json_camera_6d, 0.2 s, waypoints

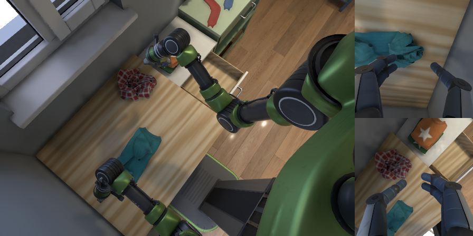R -87 -245 974, -7 3 100, 99 -15 8, 30, tips 0 -24 146, 12 23 147, -12 23 147. L -285 305 961, -3 28 96, -58 77 -25, 70, tips 0 44 146, 12 -43 146, -12 -43 147. Base. Camera 1918, 3 -28 -96
{"right": {"position": [-0.087, -0.245, 0.974], "rotation": [-0.154, -0.988, 0.023, 0.985, -0.152, 0.077], "gripper": 0.030, "thumb": [0.000, -0.024, 0.146], "index": [0.012, 0.023, 0.147], "middle": [-0.012, 0.023, 0.147]}, "left": {"position": [-0.285, 0.305, 0.961], "rotation": [0.811, 0.568, -0.137, -0.584, 0.774, -0.246], "gripper": 0.070, "thumb": [0.000, 0.044, 0.146], "index": [0.012, -0.043, 0.146], "middle": [-0.012, -0.043, 0.147]}, "base": [0.000, 0.000, 0.000]}

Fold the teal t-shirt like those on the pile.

{"right": {"position": [-0.087, -0.245, 0.974], "rotation": [-0.154, -0.988, 0.023, 0.985, -0.152, 0.076], "gripper": 0.030, "thumb": [0.000, -0.024, 0.146], "index": [0.012, 0.024, 0.146], "middle": [-0.012, 0.023, 0.147]}, "left": {"position": [-0.274, 0.297, 0.970], "rotation": [0.816, 0.561, -0.135, -0.577, 0.779, -0.247], "gripper": 0.057, "thumb": [0.000, 0.034, 0.146], "index": [0.012, -0.038, 0.146], "middle": [-0.012, -0.038, 0.147]}, "base": [0.000, 0.000, 0.000]}
